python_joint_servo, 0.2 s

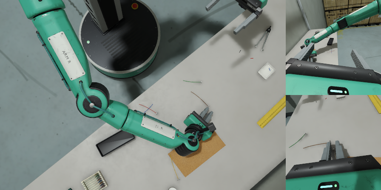R joints 65 16 -81 44 -50 65 -91, 729 -25 27, -11 81 -57, 99 12 -1, 13. L joints 26 26 -4 120 -78 82 -52, 497 130 325, 4 -98 -20, -96 1 -27, 110. Torso joints 674. Camera 591 -264 1005, -9 7 -99, 63 78 0
right.servo_j([1.140, 0.285, -1.407, 0.765, -0.874, 1.126, -1.588])
right.gripper.move(0.013)
left.servo_j([0.455, 0.452, -0.063, 2.087, -1.361, 1.439, -0.907])
left.gripper.move(0.110)
torso.move(0.674)

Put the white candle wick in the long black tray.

right.servo_j([1.169, 0.351, -1.408, 0.879, -0.881, 1.116, -1.521])
right.gripper.move(0.011)
left.servo_j([0.455, 0.452, -0.063, 2.088, -1.361, 1.439, -0.906])
